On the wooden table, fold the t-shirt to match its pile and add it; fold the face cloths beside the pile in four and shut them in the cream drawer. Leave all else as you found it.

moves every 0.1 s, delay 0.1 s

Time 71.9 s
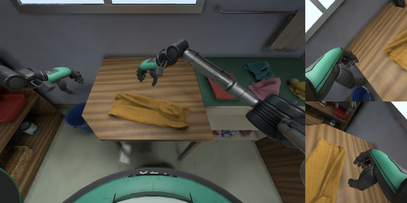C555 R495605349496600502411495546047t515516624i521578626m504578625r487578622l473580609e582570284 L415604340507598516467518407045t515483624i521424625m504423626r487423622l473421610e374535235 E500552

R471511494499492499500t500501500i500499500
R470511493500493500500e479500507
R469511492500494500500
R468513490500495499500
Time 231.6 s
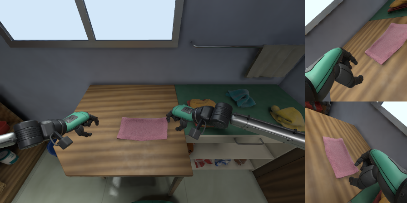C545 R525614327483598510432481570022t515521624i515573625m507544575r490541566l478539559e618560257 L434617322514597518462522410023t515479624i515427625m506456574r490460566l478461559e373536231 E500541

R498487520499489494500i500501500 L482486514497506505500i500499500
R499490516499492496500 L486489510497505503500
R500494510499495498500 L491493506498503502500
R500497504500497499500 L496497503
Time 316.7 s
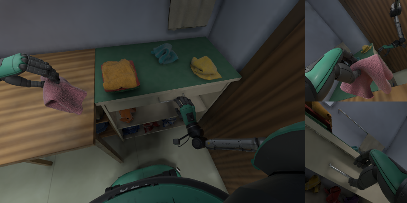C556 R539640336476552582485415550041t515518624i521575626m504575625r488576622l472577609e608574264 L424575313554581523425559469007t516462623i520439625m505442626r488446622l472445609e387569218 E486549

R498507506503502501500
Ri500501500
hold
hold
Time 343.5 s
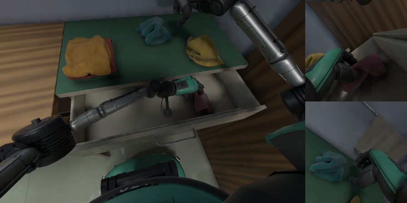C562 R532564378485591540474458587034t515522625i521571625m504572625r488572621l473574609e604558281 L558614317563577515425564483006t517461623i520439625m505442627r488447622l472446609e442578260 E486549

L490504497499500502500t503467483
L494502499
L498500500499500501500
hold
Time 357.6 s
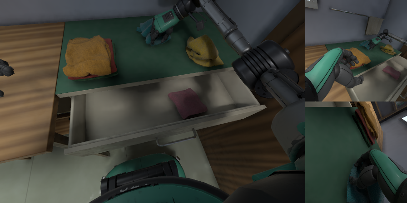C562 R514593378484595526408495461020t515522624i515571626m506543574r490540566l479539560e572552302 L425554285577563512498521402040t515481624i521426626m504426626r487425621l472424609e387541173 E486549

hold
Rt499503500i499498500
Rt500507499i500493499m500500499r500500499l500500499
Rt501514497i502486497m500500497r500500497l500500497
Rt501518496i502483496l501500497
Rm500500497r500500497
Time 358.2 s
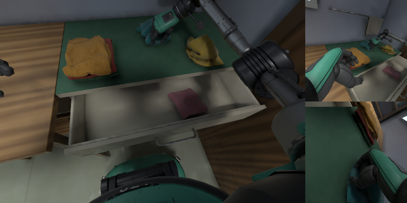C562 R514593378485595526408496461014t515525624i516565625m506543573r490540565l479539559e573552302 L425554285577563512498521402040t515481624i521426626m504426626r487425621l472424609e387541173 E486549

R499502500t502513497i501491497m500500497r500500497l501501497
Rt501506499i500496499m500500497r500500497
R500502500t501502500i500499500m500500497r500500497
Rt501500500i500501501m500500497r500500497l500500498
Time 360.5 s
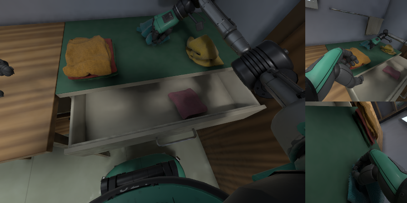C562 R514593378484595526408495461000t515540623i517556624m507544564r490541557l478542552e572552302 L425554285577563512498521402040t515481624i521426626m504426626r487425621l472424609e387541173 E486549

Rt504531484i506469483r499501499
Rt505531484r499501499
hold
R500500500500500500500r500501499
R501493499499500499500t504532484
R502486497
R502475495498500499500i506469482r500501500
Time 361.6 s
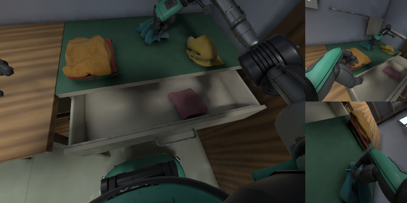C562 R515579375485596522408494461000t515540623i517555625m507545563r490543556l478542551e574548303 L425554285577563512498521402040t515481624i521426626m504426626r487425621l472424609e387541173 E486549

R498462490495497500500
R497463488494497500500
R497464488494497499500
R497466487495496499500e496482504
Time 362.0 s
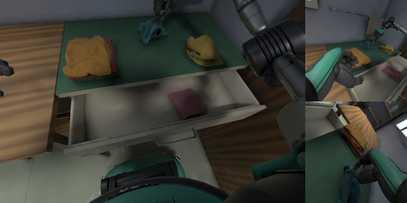C562 R514562370484598514410491457000t515540623i517555625m507545563r490543556l478542551e572542305 L425554285577563512498521402040t515481624i521426626m504426626r487425621l472424609e387541173 E486549

R496467485496495500500
R496469483495495500500
R496469481495495500500
R496470479496495500500
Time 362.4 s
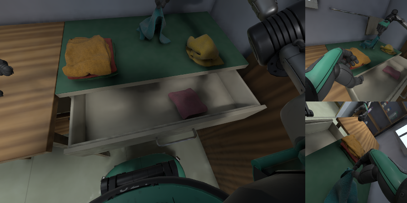C562 R512548363484598506413489452000t515540623i517555625m507545563r490543556l478542551e571535306 L425554285577563512498521402040t515481624i521426626m504426626r487425621l472424609e387540173 E486549

R495470477496495500500
R495471475495495500500e502488500
R494472473495495500500e507484499
R494473472495495500500e507485499
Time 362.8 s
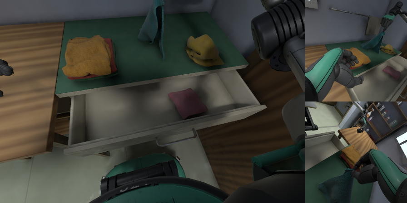C562 R510535353483599499417485447000t515540623i517556625m507545563r490543556l478542551e570531307 L425554285577563512498521402040t515481624i521426626m504426626r487425621l472424609e387541173 E486549

R494475470495495500500e505490499
R494476469495495500500e506490499
R493476468495495500500e505490499
R494481473496496500500e503494499
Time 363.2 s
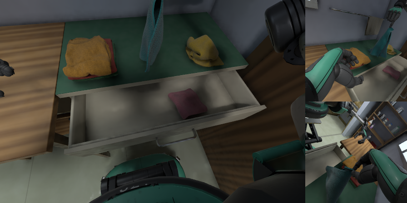C562 R507524340484598492421482442000t515540623i517556625m507545563r490543556l478542551e573525306 L425554285577563512498521402040t515481624i521426626m504426626r487425621l472424609e387541173 E486549

R496487480497497500500
R498493489
R499497496
hold
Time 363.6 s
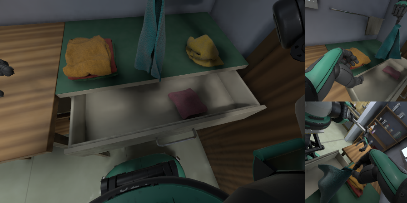C562 R505518331485598487423480439000t515540623i517556625m507545563r490543556l478542551e574524306 L425554285577563512498521402040t515481624i521426626m504426626r487425621l472424609e387541173 E486549

hold
hold
hold
hold
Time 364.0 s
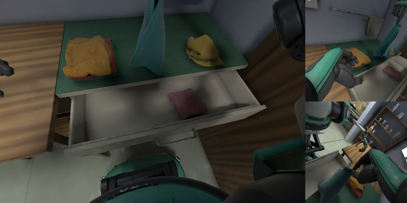C562 R505518331485598487423480439000t515540623i517556625m507545563r490543556l478542551e574523306 L425554285577563512498521402040t515481624i521426626m504426626r487425621l472424609e387541173 E486549

R500497499 L500497499e499492500
R500491499e492499499 L500491499e498480498
R501483498501500500500e487494498 L501484499e497469498
R501477497e487486495 L500478499e496462498
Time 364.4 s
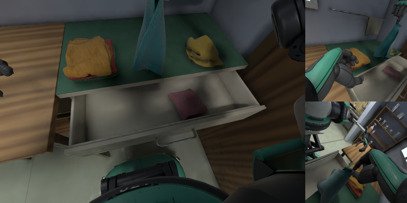C562 R505517331485598487423480439000t515540623i517556625m507545563r490543556l478542551e572525306 L425554286577563512498521402040t515481624i521426626m504426626r487425621l472424609e386538172 E486549

R501474498e488480494 L500475498e497461498
R500474499e488477494 L500474499501500501500e497464499
R500477500e492476494 L500476500e498468499
R500480501e497476493 L500479501e498471500
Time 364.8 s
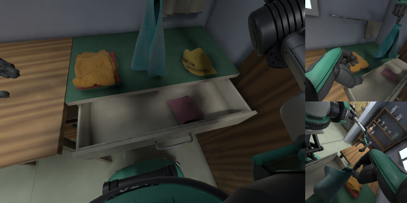C559 R504517335484598487424480439000t515540623i517556625m507545563r490543556l478542551e566527309 L424554289577563512498521402040t515481624i521426626m504426626r487425621l472424609e384532176 E486549

R500481500e498476494 L500481500e498473500
R500482500e499476494 L501482500e498475500
R500481500e499475494 L500481500e498475500
R500482500e499476494 L500482500e499475500
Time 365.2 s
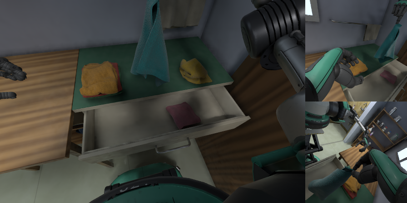C557 R503519340485598487424480439000t515540623i517556625m507545563r490543556l478542551e563528311 L423556294577563513499522402040t515481624i521426626m504426626r487425621l472424609e382532180 E486549

R500481500e498476494 L500482500e499475500
R500480501e498474494 L500480500499500500500e499474501
R500481501e499474494 L500480500e499474501
R500481500e499475494 L500481500e499474500
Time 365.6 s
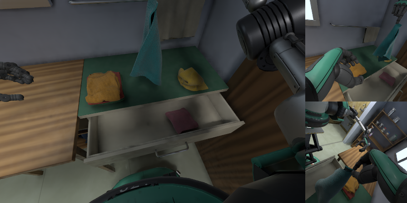C554 R502521344485598487424480438000t515540623i517556625m507545563r490543556l478542551e561527312 L422558298577563513499521402040t515481624i521426626m504426626r487425621l472424609e380531184 E486549

R500480500e498474494 L500480500e499473501
R500481501e499474495 L500481500e499472501
R499486501e499478496 L500486500e499475502
R500492501e500486497 L500492501e499482502
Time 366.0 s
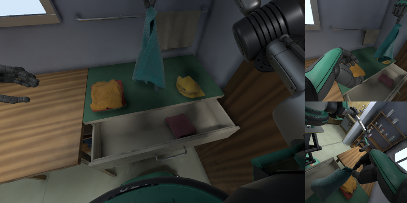C552 R501524347485598487424480438000t515540623i517556625m507545563r490543556l478542551e560526313 L420560301577563513499521402040t515481624i521426626m504426626r487425621l472424609e379530188 E486549

R500497501 Le500491502
R500501501 L500501500
hold
hold
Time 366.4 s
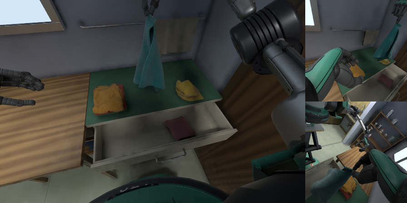C552 R500527349485598487424480438000t515540623i517556625m507545563r490543556l478542551e560528314 L420563303577563512499521402040t515481624i521426626m504426626r487425621l472424609e378530190 E486549

hold
hold
R500499499499500500500
hold
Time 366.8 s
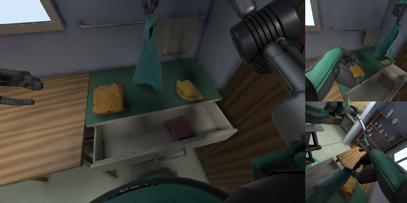C552 R500526349485598487424480438000t515540623i517556625m507545563r490543556l478542551e560527314 L420563303577563513499521402040t515481624i521426626m504426626r487425621l472424609e379530190 E486549

R500499500
hold
hold
hold
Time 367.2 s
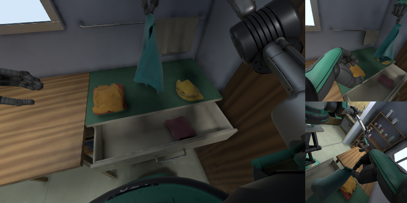C552 R500526349485598486424480439000t515540623i517556625m507545563r490543556l478542551e559527314 L420563303577563513499521402040t515481624i521426626m504426626r487425621l472424609e379530190 E486549

hold
hold
hold
hold
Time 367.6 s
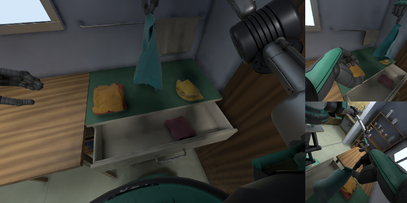C552 R500526349485598486424480439000t515540623i517556625m507545563r490543556l478542551e559527314 L420563303577563513499521402040t515481624i521426626m504426626r487425621l472424609e379530190 E486549

hold
hold
hold
hold
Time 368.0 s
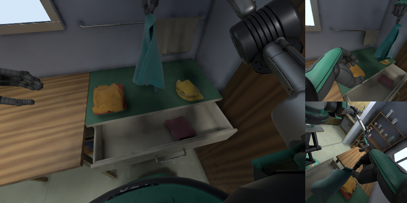C552 R500526349485598486424480439000t515540623i517556625m507545563r490543556l478542551e559527314 L420563303577563513499521402040t515481624i521426626m504426626r487425621l472424609e379530190 E486549

hold
hold
hold
hold
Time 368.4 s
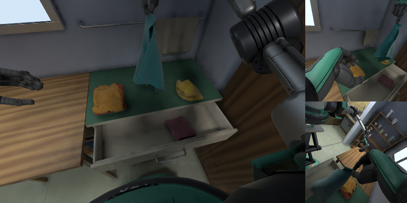C552 R500526349485598486424480439000t515540623i517556625m507545563r490543556l478542551e559527314 L420563303577563513499521402040t515481624i521426626m504426626r487425621l472424609e379530190 E486549

B500503500
B500509500
B501516500
L496500499500500499500 B501522499
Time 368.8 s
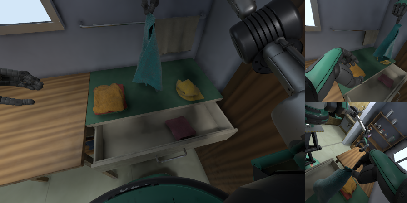C552 R500526349485598486424479439000t515540623i517556625m507545563r490543556l478542551e558527313 L420562303576563513499521402040t515481624i521426626m504426626r487425621l472424609e378530189 E486549

B501529499
B501535499
L499500499 B502540499
B502545499
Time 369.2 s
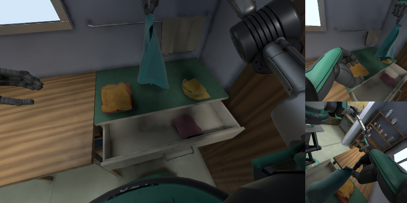C552 R500526349485598486424479439000t515541623i517556625m507545563r490543556l478542551e559527314 L420562303577563513499521402040t515481624i521426626m504426626r487425621l472424609e378530190 E486549

B502550499
B503553499
B503555498
B502557498
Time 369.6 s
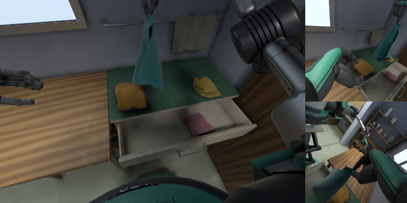C552 R500526349485598486424479439000t515541623i517556625m507545563r490543556l478542551e559527314 L420562303577563513499521402040t515481624i521426626m504426626r487425621l472424609e378530190 E486549

B502559499
B503559499
B503558498
B502557498
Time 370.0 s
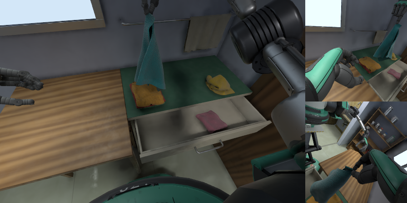C552 R500526349485598486424480439000t515541623i517556625m507545563r490543556l478542551e559527314 L420562303577563513499521402040t515481624i521426626m504426626r487425621l472424609e379530190 E486549

B502555499
B503551499
B502547499
B502543499
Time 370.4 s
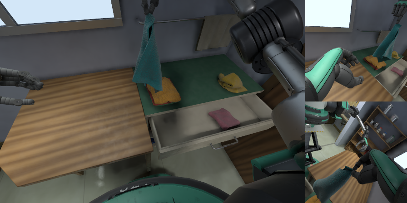C552 R500526349485598486424480439000t515540623i517556625m507545563r490543556l478542551e560527314 L420563303577563513499521402040t515481624i521426626m504426626r487425621l472424609e379530190 E486549

B502538499
B502533499
B501527499
B501520499
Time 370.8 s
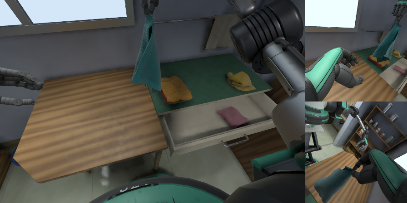C552 R500526349485598486424480439000t515540623i517556625m507545563r490543556l478542551e560527314 L420563303577563513499521402040t515481624i521426626m504426626r487425621l472424609e379530190 E486549

B500512500
B500506500
hold
hold
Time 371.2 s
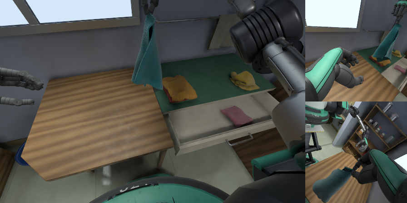C552 R500526349485598486424480438000t515540623i517556625m507545563r490543556l478542551e560527314 L420563303577563513499521402040t515481624i521426626m504426626r487425621l472424609e379530190 E486549

hold
hold
hold
hold
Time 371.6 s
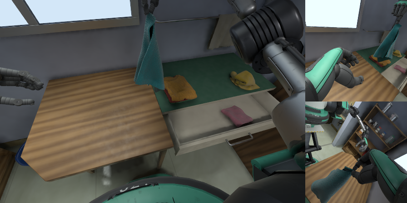C552 R500526349485598486424480439000t515540623i517556625m507545563r490543556l478542551e559527314 L420563303577563513499521402040t515481624i521426626m504426626r487425621l472424609e378530190 E486549

hold
hold
hold
hold
